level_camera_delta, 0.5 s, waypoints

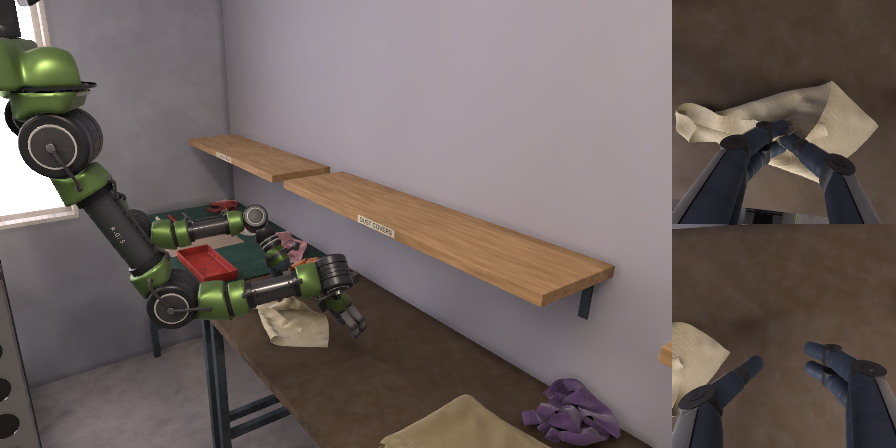R 36 684 1179, 37 88 29, 61 0 -79, 44, tips 0 -31 145, 12 30 147, -12 30 147. L -149 714 1450, 20 97 16, 60 0 -80, 0, tips 0 4 145, 12 -3 148, -12 -3 146. Base. Camera 1607, 0 33 94, 100 0 0

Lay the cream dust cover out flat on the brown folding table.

R423587646469500540501t500500499i500500500m500500500 L500500501t500476485i500521488m500517491 B500500500
